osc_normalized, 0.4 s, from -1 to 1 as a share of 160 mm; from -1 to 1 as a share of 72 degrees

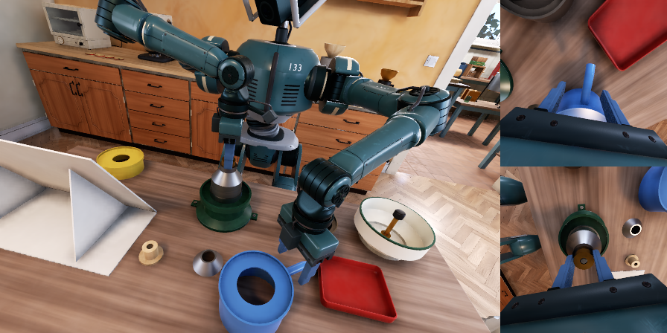R 378 -59 181, 0 0 -100, 99 15 0, 35. L 553 131 75, 1 0 -100, 81 59 1, 65. Base. Camera 852 41 481, -84 -8 -54, -17 98 13

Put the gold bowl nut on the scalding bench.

[0.001, -0.003, -0.001, 0.002, -0.002, 0.642, 1.00, -0.243, 0.088, 0.243, 0.004, -0.001, -0.209, -0.52, 0.000, 0.000, 0.000]
